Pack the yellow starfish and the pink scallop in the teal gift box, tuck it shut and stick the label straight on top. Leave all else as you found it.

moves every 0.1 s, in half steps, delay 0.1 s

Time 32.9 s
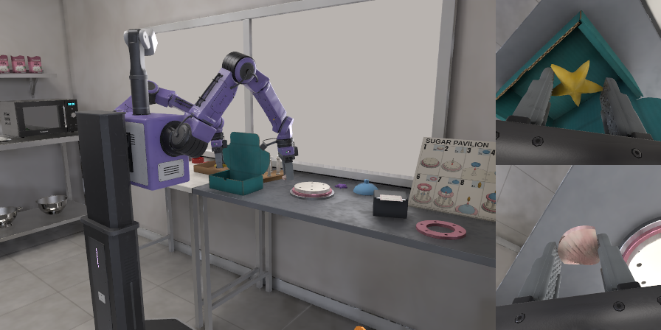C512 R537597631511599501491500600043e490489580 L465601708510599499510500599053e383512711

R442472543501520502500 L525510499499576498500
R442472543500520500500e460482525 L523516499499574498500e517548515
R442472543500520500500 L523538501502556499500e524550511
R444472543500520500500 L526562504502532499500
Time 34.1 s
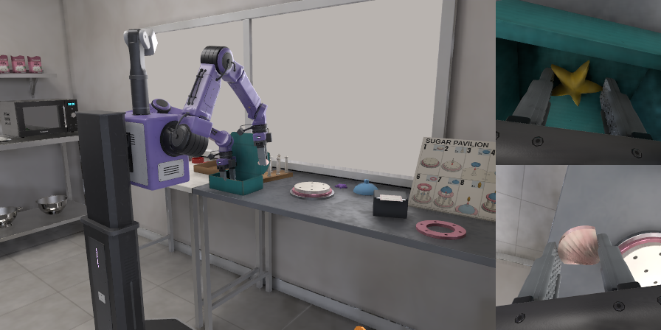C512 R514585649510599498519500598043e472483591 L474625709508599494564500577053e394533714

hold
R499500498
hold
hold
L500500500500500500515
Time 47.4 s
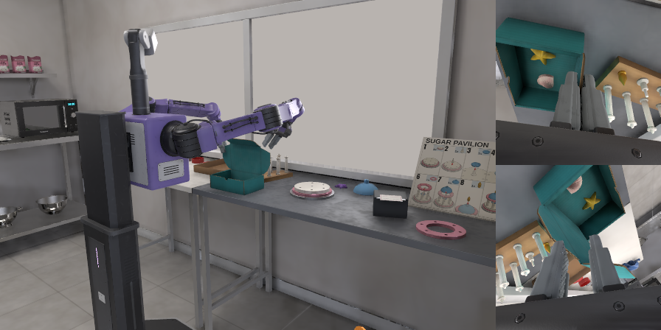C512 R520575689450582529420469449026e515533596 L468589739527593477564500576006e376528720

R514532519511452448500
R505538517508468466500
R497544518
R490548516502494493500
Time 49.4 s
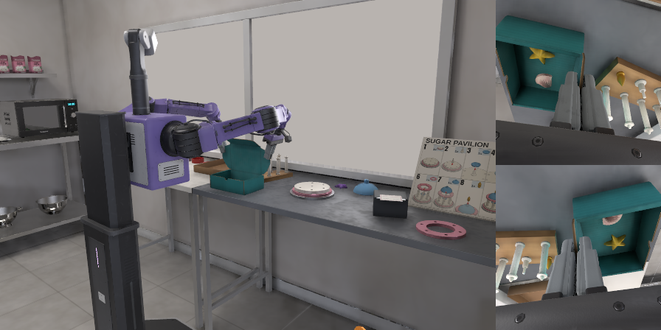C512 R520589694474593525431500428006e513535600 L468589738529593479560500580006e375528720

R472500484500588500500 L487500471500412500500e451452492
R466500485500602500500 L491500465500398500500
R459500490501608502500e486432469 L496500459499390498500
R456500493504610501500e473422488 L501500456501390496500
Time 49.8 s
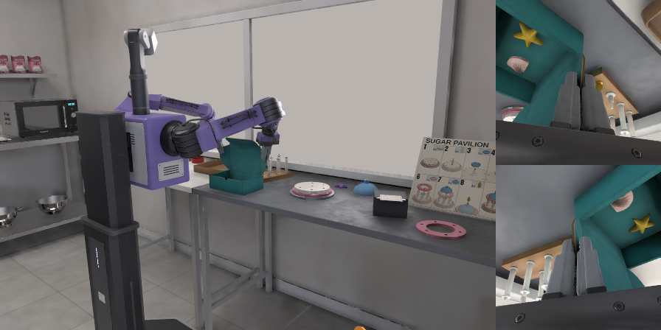C512 R516589692490593534405501470006e515527591 L466589734535594496514500599006e367521719

R453502498510608497500e460416506 L504502453504392492500
R453506498517604493500e444406522 L504506453508396485500
R455510497524598488500e427404535 L504510453514402479500
R458514494531584486500e416408541 L501514456518414471500
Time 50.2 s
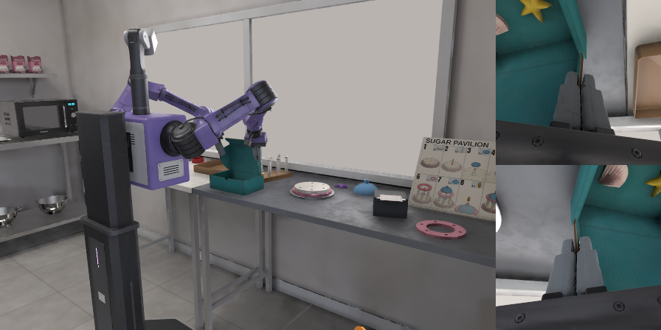C512 R509590691515591538405502531006e510514590 L466590727535591521453498588006e371504709

R463516491535568485500e413422544 L499516463521432468500
R471518488534546483500e426440538 L493518471523454468500e604438310
R477520488532528482500 L489520478523472472500e584468341
R481520487529516480500 L484522482522484476500e550492413
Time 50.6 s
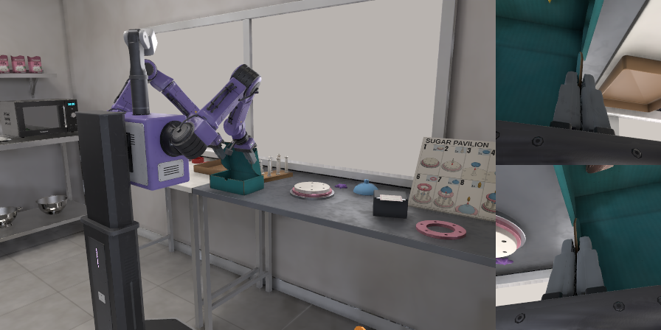C512 R503592689538581545424500565006e496500597 L466592721538580546424500564006e388488682

R483526485532508475500 L482528483526492475500e521514502
R480534483537504470500 L481536481534496468500e513534567
R481540485540500467500 L486542481537498463500e521558600
R481542487540500467500e523564554 L491544480537500463500e512602651
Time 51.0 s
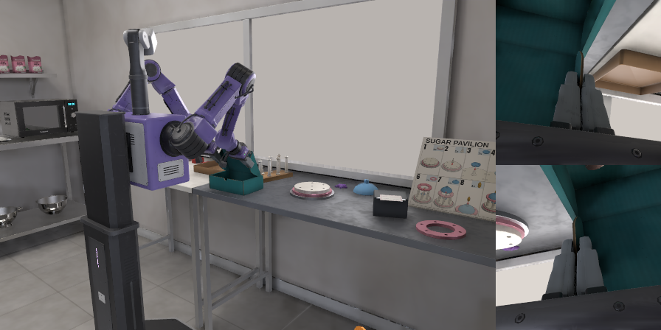C512 R500596686551564558427498568007e492499601 L463596717548563561421501561006e393489676

R487540492536500468500e534584554 L496544480533500466500e486654695
R486538496535500470500e555610541 L496540487531498471500e459698704
R489530497530502474500e567624519 L491534497528496475500e452698662
R491520499523502480500e563612501 L490526503522496483500e460654601
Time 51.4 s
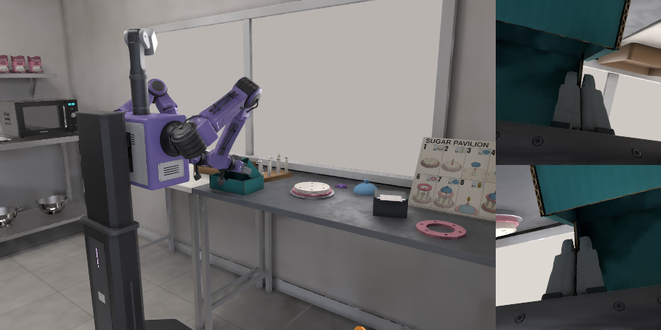C512 R498603684560540569426496567007e497511609 L462603713559539570422504563006e393510704

R497512497515500487500e546580492 L493516504514496491500e472596551
hold
L497506503
hold
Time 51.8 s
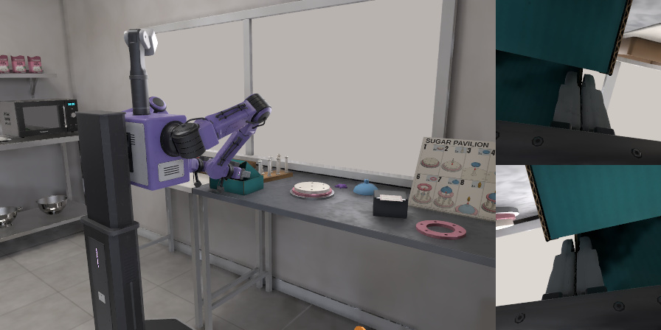C512 R497605683563530572426495567006e505526609 L461605714561528574422504563006e387530717

L497504503498498501500
R500500500
hold
R500500500500500500510
R500500500500500500509
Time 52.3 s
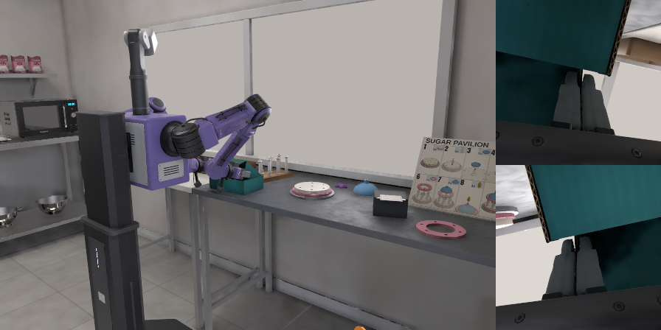C512 R497605683563529572425496567006e506526609 L461605714561529574422505562006e387531717

hold
hold
R497500499
R485494486e510508491
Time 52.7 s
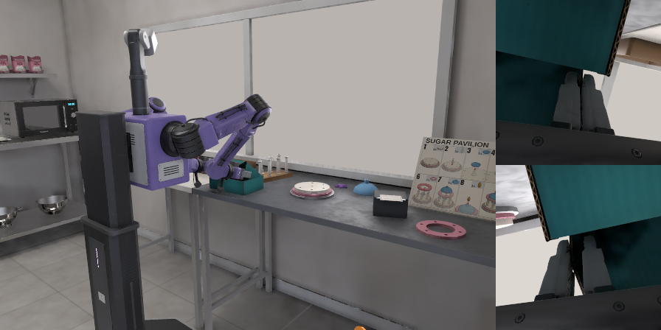C512 R497605683563529572425496567016e506526609 L461605714561529574422505562006e387531717

R471486467e519516479
R466480446491500499500e528512462
R473480433480500498500e525492454
R506482425455498495500e515446434
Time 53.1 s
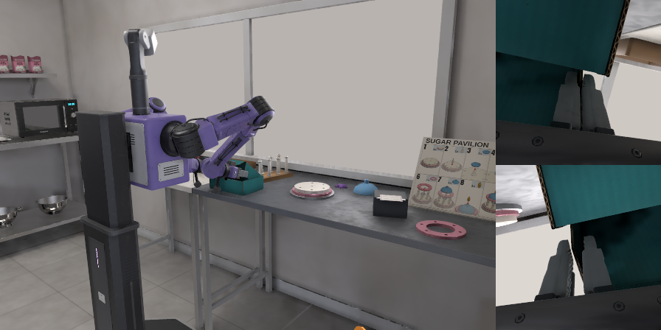C512 R493603677563531571425497567015e508528606 L461605714561529574422504562006e387531717

R539486425431494494500
R548480441416482499500
R537468463412470507500
R514450491414458514500e471408402
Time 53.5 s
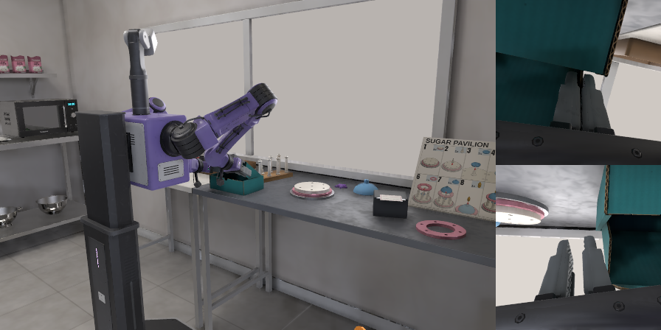C512 R498600666561554559422524558015e510516593 L461605714560529574422504562006e387531717

R497436511418452519500e469430428
R485430526419448523500e474454464 L501500502
R477432532422446525500e480476502
R467440542428442525500e491498537
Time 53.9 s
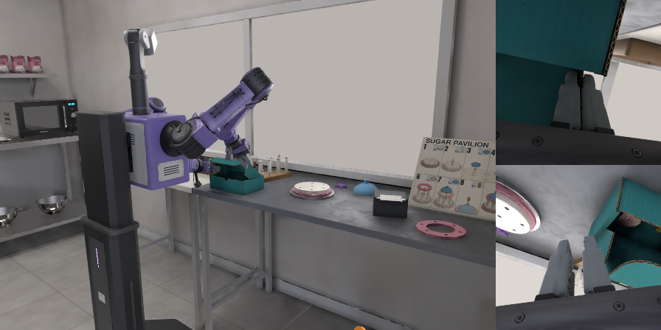C512 R499591667541583538409536521015e506503580 L461605714560529574422504562006e387531717

R455454552434434525500e497516564
R439474567445424526500e500534588
R427494582456418526500e497550604
R417508591465414528500e488560615
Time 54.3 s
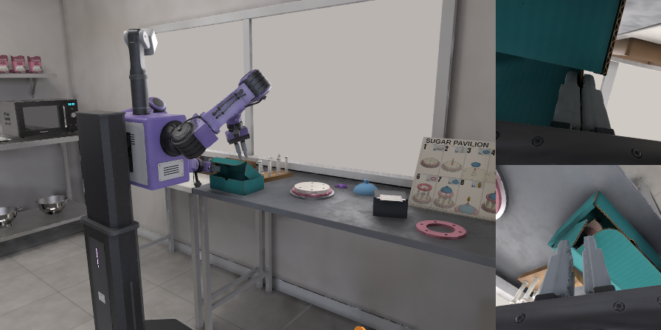C512 R491583676519597516406523473015e504505588 L461605714560529574422504562006e387531717

R417514591469416527500e475566621
R428514579474428523500e467560609
R444512562478444517500e467554588
R466508538488464510500e476534556
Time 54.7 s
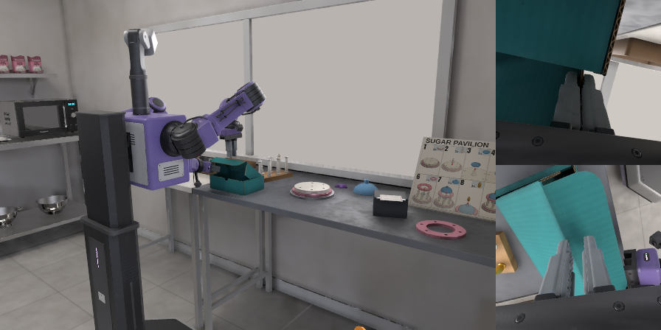C512 R478585690500600501427501432015e501515608 L461605714560529574422504562006e387531717

hold
hold
hold
R500500500500500500500
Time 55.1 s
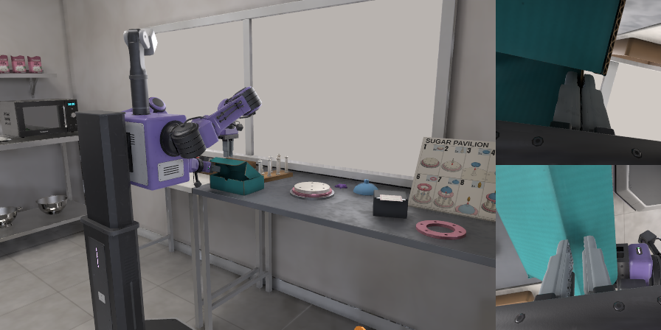C512 R474586693498600497436496424015e497519615 L461605714560529574422504562006e387531717

hold
R500500500
R502500499500500500540
R502500499500500500540
R500500500500500500540
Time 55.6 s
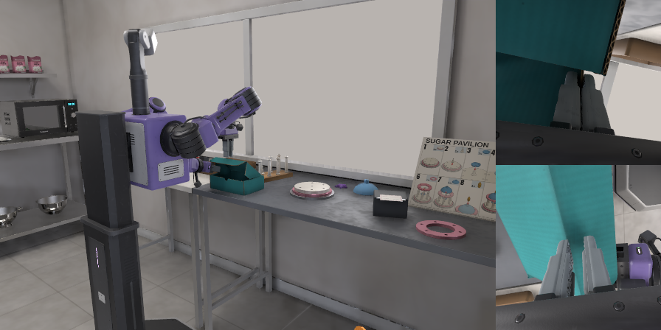C512 R474586693497600497436496424021e497519615 L461605714560529574422504562006e387531717

R500500500500500500511
hold
hold
R500506500498500501500
R500516500495502504500
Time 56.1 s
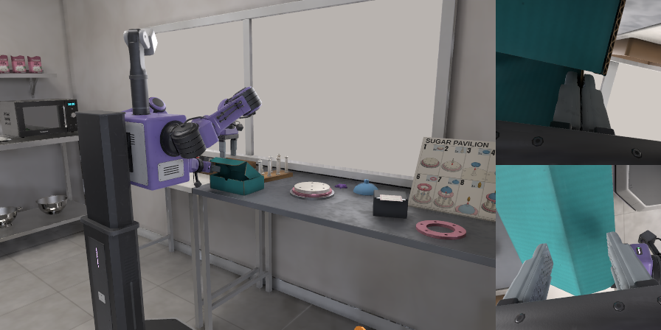C512 R475586693497600497436496424062e497519615 L461605714560529574422504562006e387531717

R500526500494502506500
R499532498492502507500
R499528498494500506500
hold
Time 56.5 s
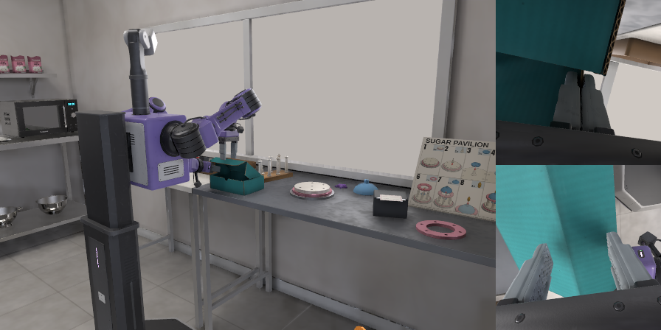C512 R475589693495600494435492424062e497521616 L461605714560529574422504562006e387531717

R500508500499500503500
hold
hold
L500500500500500500506
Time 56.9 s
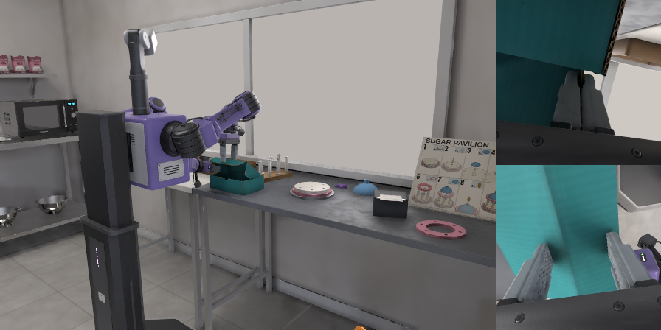C512 R475592693493599492435489424062e497523617 L461605714560529574422504562006e387531717

hold
L499500498
L486494483e490510507
L473486467e478520515
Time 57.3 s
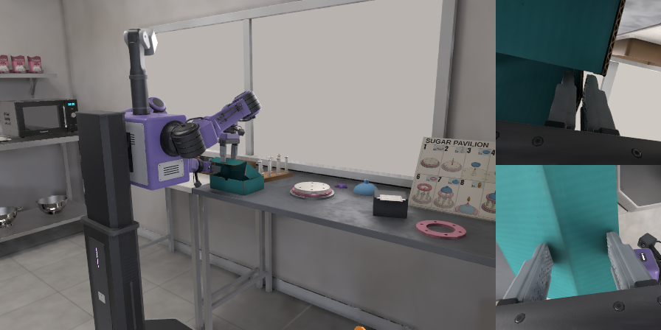C512 R475592693493599492435489425063e497523617 L461605714560529574422504562012e387531717

L453480458499500509500e460522521
L442478462496500520500e452502519
L433482487491498545500e438462511
L430488516486498567500e423430503
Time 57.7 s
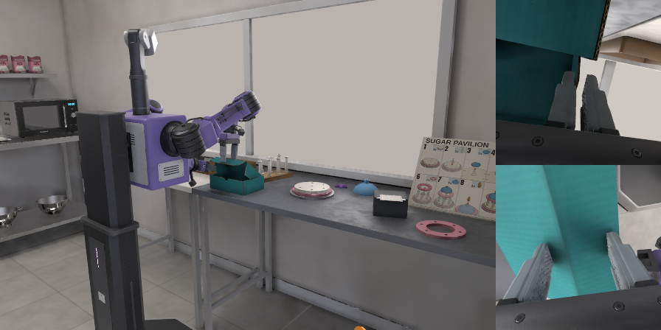C512 R475592693493599492435489425062e497523617 L455603708559533574421502562012e382533720

L435492539482500583500e415422495
L447494552481506586500e420436492
L489494564484526576500e420470500
L535496577488550561500
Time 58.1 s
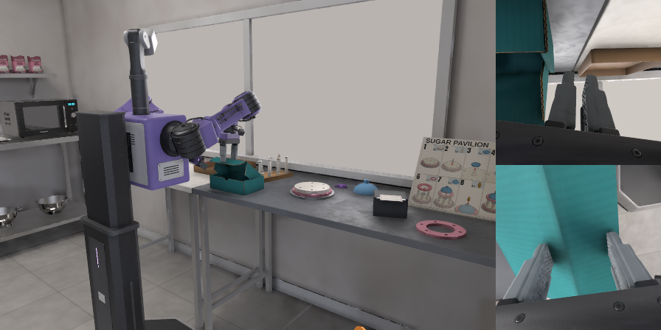C512 R475592693493599492435489424062e497523617 L444601713539560570426475563012e369522720

L570498589488568548500
L587500596488578542500
L592498599489582539500e502516506
L595498596489582539500e530524507
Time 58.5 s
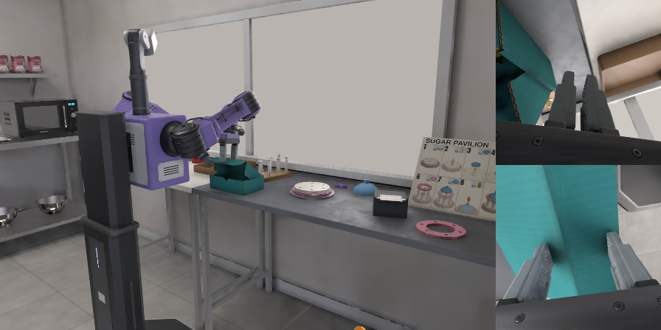C512 R475592693493599492435489424062e497523617 L451601726536577552461462584012e359522720

L595506581487582533500
L595518562481582527500
L591534528469580510500
L588544500455576495500
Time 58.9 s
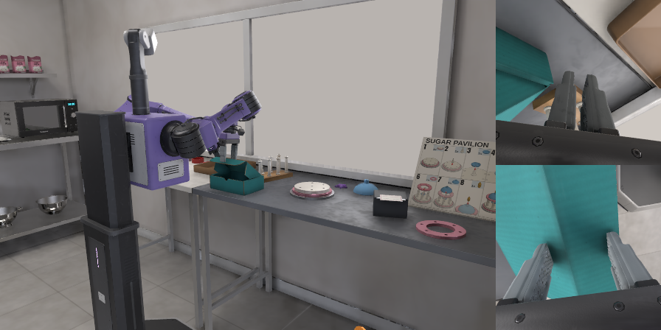C512 R475592693493599492435489425062e497523617 L467602741537589527511466593012e366527722

L582554474445574486500
R500502500 L578558461442570483500
R501508502512500490500 L570552451451558484500
R503518503523500480500 L560542445465540488500
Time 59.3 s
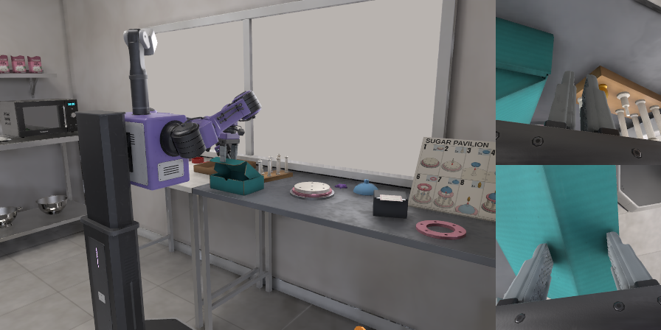C512 R475592693493599492435489425062e497523617 L481610740543589484550491586012e379544722

R505524503531500473500e514480472 L552528444481522491500e558550471
R506526505531500473500e513484475 L543516443e538528480
R507524508526500477500e508492485 L538512448
R511524513519500481500 L534508454
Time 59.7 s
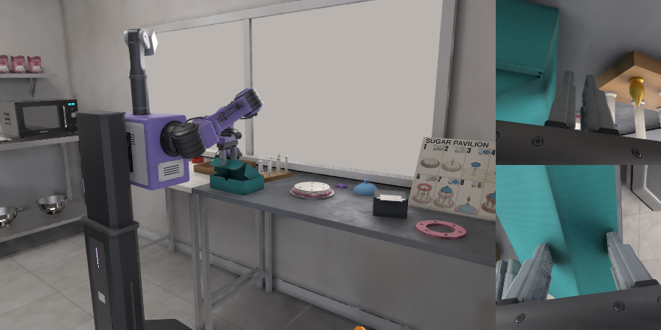C512 R475595694506600507435509424062e499520613 L490616731544582463565500576012e391555717

R514526517510500491500 L523508468
R516524518501500497500
R516524518497500503500
R516524516494500506500
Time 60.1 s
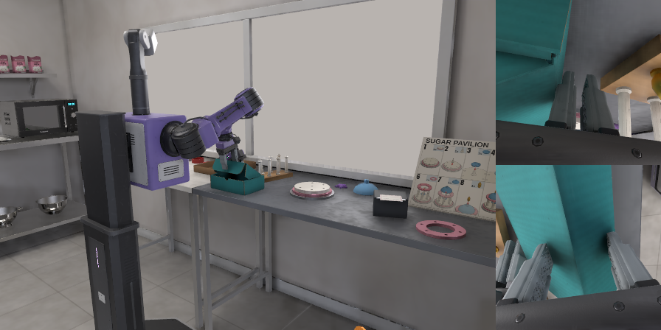C512 R477599696513598515436519426063e499520613 L494617725544582463565500576012e393555716

R510524512499500503500
R506526506503500497500
R500528500513500489500
R497530497518500484497
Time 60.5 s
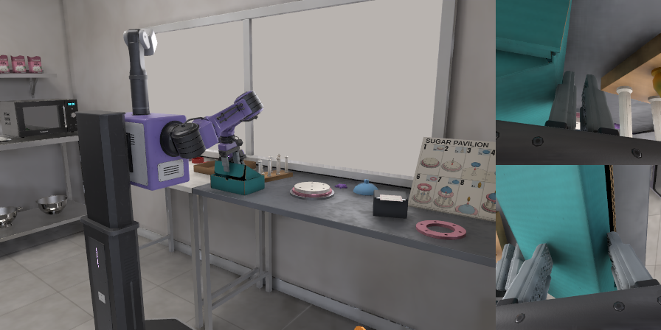C512 R479602698511598513436517425063e499523615 L495617725544582463565500576012e394555716

R496530493521500481496
R493526492518500484500e499490496
R496518493512500490500
R496510495505500496500
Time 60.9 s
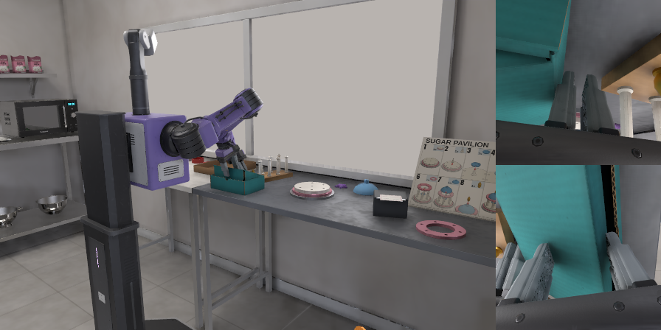C512 R478606697521595524439532428060e498520614 L495617724544582463565500576012e394555716

hold
hold
hold
hold
R500502500500500500503
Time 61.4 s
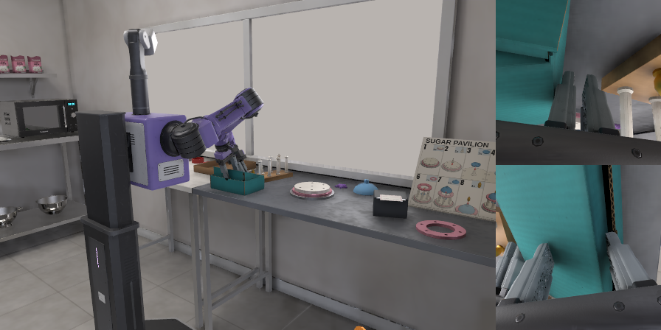C512 R478607697523594527439535429060e499520614 L495617724544582463565500576012e393555716

hold
hold
R500504500
hold
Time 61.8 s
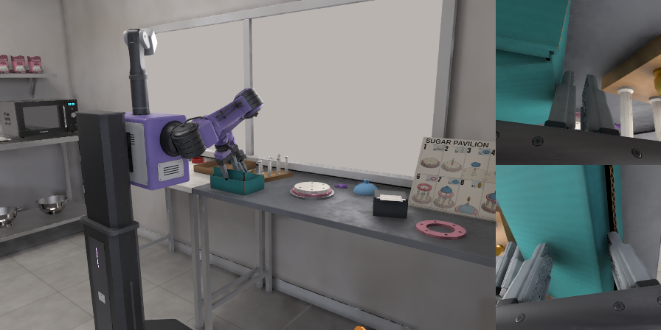C512 R478607697523593527439536429063e499520614 L495617724544582463565500576012e393555716

R500500500
hold
hold
hold
hold
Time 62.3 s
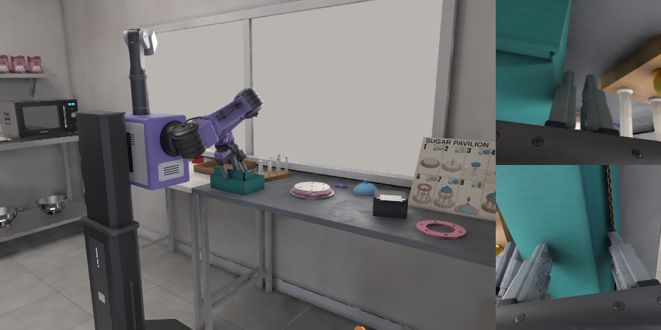C512 R477607697523594527439535429064e499520614 L495617725544582463565500576012e393555716

R500500500
hold
hold
hold
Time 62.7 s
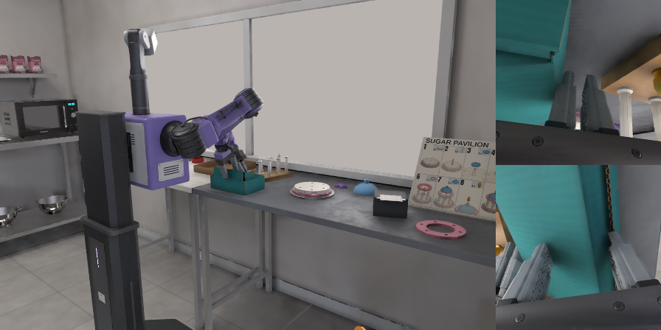C512 R477607697523594527439535429064e499520614 L495617725544582463565500576012e393555716

R500500500500500500512
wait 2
R500500500
hold
R499502498494500506500
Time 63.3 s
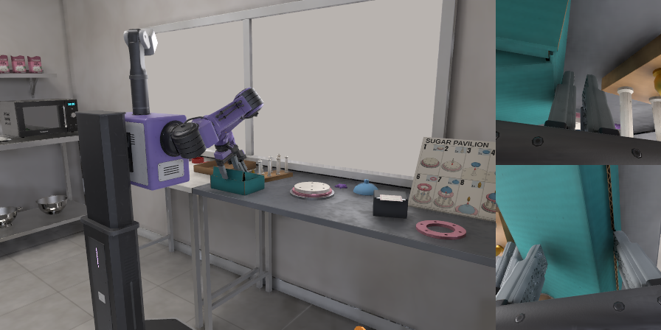C512 R477607697523594527439535429076e499520614 L495617724544582463565500576012e393555716

R497504497487500512500
R496506495481500519500
R494508494477500520500
R494512494476500522500
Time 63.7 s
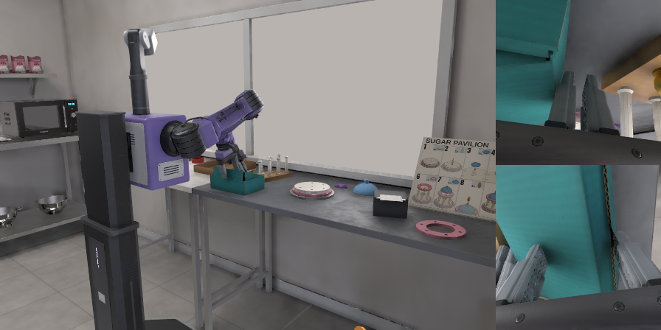C512 R477607696517597520437526427076e499522614 L495617724544582463565500576012e393555716

R494516494476500522500
R496518495476500522500
R497518497475500520500
R499514498478500517500
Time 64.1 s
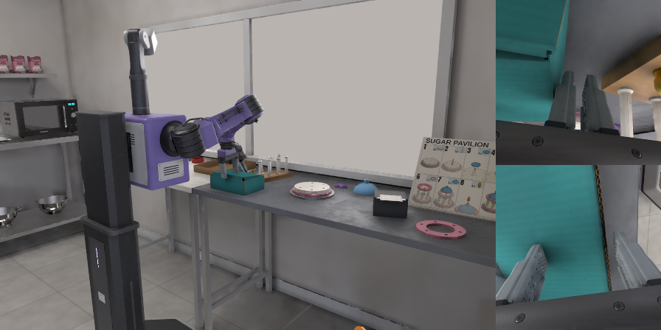C512 R476609695505600506435508424076e499526617 L495617724544582463565500576012e393555716

R500510500482500516500 L501498502
R500488500e498514507 L495484516
R501462497e501494497 L489462531501498502500
R505436484501512502500e512466473 L475432535501488504500
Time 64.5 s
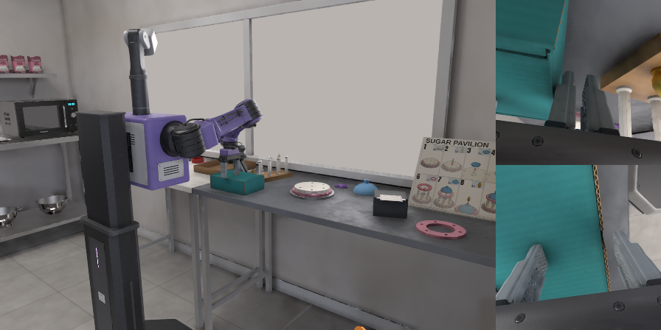C512 R476610695497600497435495424076e498530619 L494616726544582463565500576012e393555716

R511422463504528501500e522444451 L462406525501476510500
R519428433508550500500e536430420 L442388503503458516500
R529438411513566500500e542428394 L426382484503442522500
R535450397515578500500e541428376 L400400462503432524500
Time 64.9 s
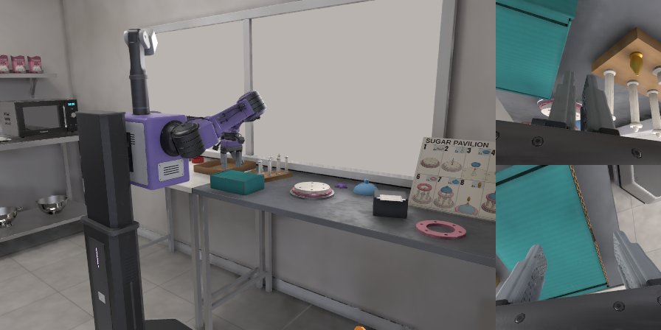C512 R478598689496600500423497437076e502523612 L488600729544585471552503585012e386546720

R537454390515582502500e531434366 L379426450501430525500
R537454390515584502500e520440364 L362452441501430525500
R535454391515582502500e509446361 L353466439501432525500
R535456392515582500500e500454361 L350474436502432527500
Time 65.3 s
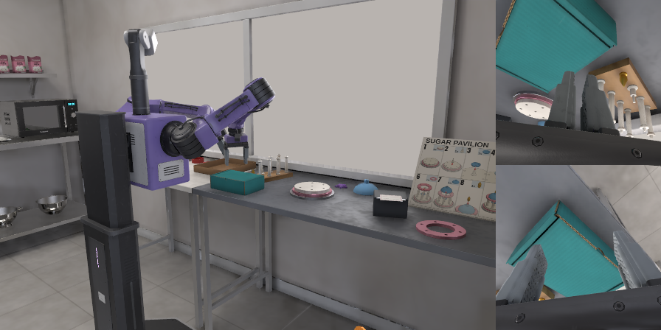C512 R485590671499599511402501478076e508511591 L468588721540591489513506599012e366527722

R536458394513578500500e493466366 L350478436502432527500
R530464409511568501500 L356478436502434527500
R524472430509554501500 L364480442501438525500
R513484456504534501500 L387484454500450521500e438470469
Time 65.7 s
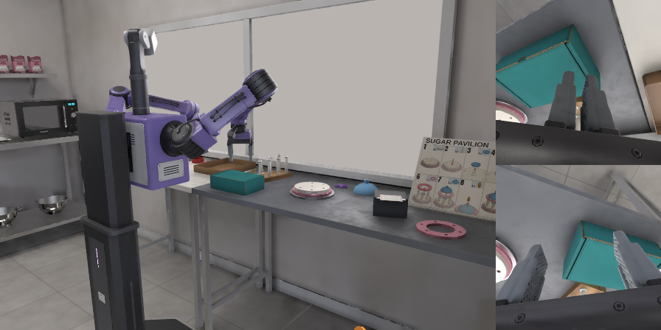C512 R491583655505598519402501521076e508505568 L444583710529596504474503597012e348516717

R508492479 L414488466501462516500e453482477
R505498494500506500500 L448494481500478513500
hold
L491500497499496504500
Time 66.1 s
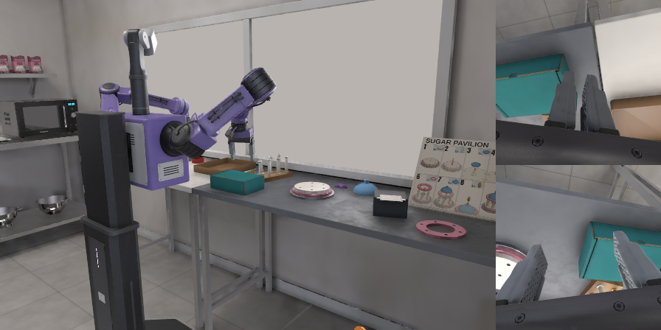C512 R492581651506598520405500532076e507504561 L430581705520598510455500589012e338512712

hold
hold
L500500500
B500500499
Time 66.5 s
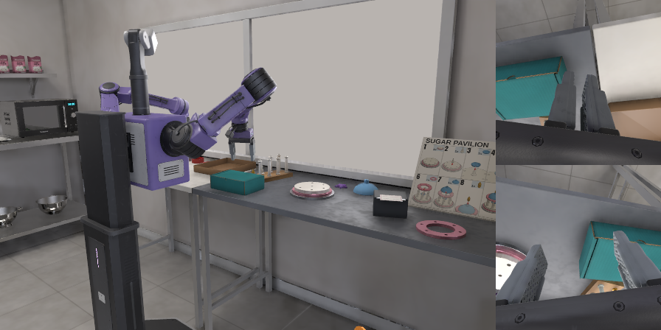C512 R492581651506598520405500532076e507504561 L430581704518598510454500589012e338512712

B500500494
B500500486
B499500477
B499500469
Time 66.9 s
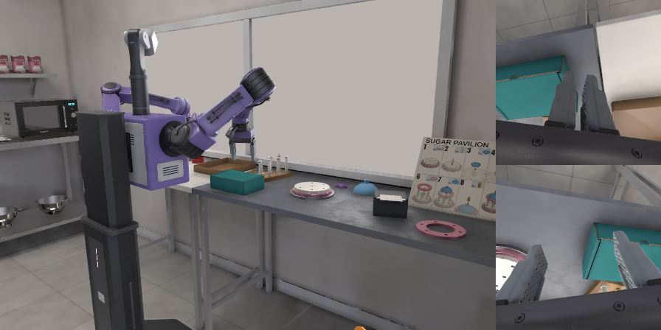C512 R494581648507598520406500534076e506504559 L432581703518598509456500590012e340512713

B499500462
R499500498 L501500497 B499500455
R501500497 B498500448
B498500441
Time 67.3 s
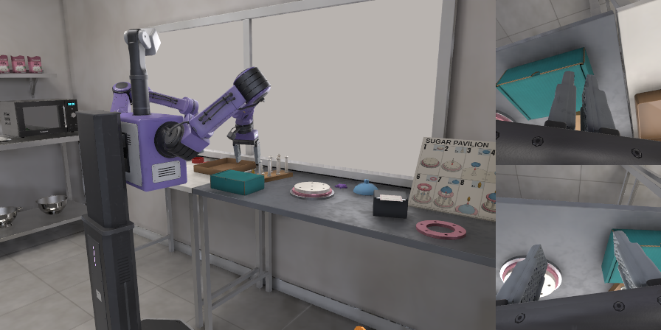C512 R498581636509598519410500545076e501504547 L444582698519598507466500594012e352512717

B498500436
B498500431
B498500426
L500500500 B498500421
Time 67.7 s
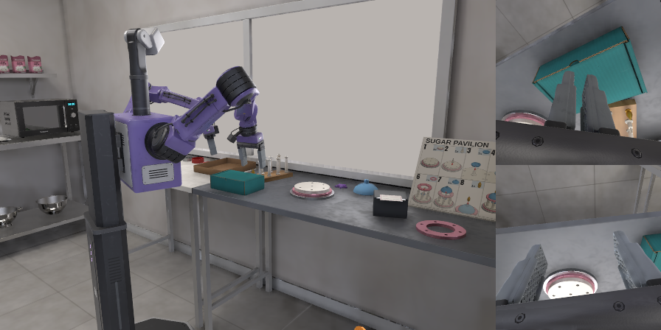C512 R503581614512598517420500561076e490504528 L461581685520598503485500599012e374512722

R499500498 B498500418
B498500416
B497500414
B497500412
